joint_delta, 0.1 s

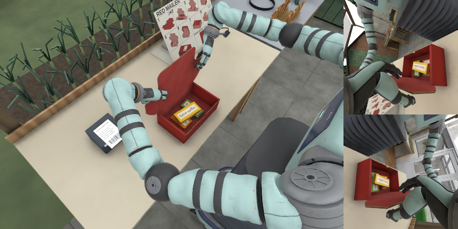R joints 58 39 -38 66 137 -99 -78, 547 -136 197, 28 33 -90, -60 80 10, 57, tips 13 5 104, 18 74 105, 3 75 105. L joints 54 36 -30 66 132 -104 -74, 545 138 195, 28 -33 -90, 59 80 -11, 59, tips 13 -4 104, 17 -75 105, 3 -75 106. Torso joints 306. Base. Camera 197 457 829, 34 -42 -84, -75 -66 3

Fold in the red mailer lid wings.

R492505503520484523514501t500500500i500500500m500500500 L492504503517488516512499t500500500i500500500m500500500 B500500500
